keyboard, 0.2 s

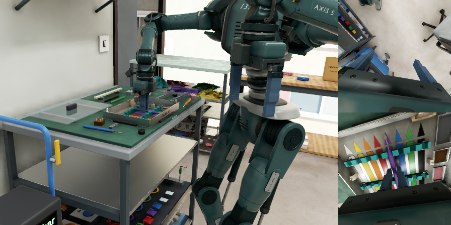R -85 375 1224, 0 100 0, 40 0 92, 15. L 169 162 608, 0 100 0, 34 0 -94, 110. Base. Camera 1251, 1 30 95, 100 -4 0

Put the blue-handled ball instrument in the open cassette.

R> a1 r18
